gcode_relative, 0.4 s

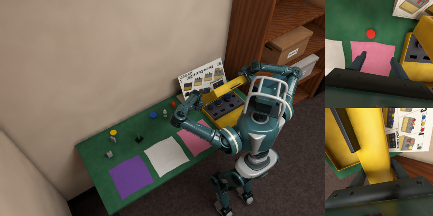R 422 -253 318, 42 0 -91, 91 -1 42, 68. L 469 149 173, 10 -1 -99, -14 -99 -1, 70. Base. Camera -551 927 1764, 57 -29 -77, -52 -85 -7

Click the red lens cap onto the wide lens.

T1 G91 G1 X5.8 Y0.1 Z2.0 A0.1 B0.6 C0.0 S66.6
